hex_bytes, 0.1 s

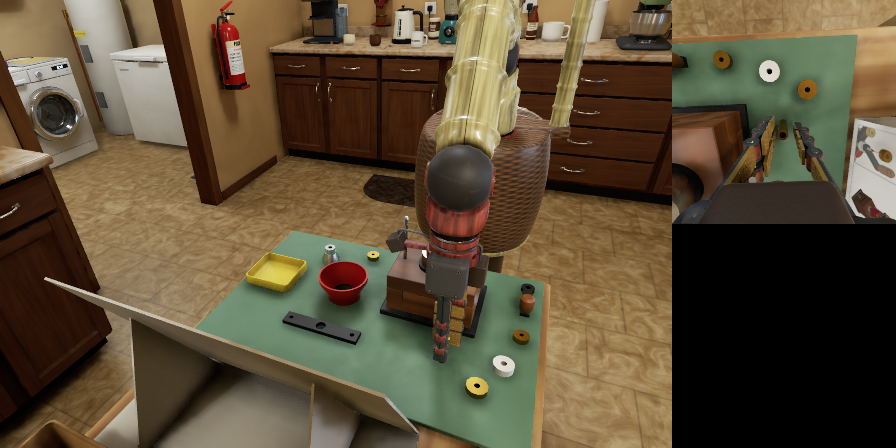R 142 506 484, 1 100 0, -42 0 -91, 30. Camera 1399, -3 51 86, 100 5 0

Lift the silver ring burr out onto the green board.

7FF80976A7FD7F1800C67
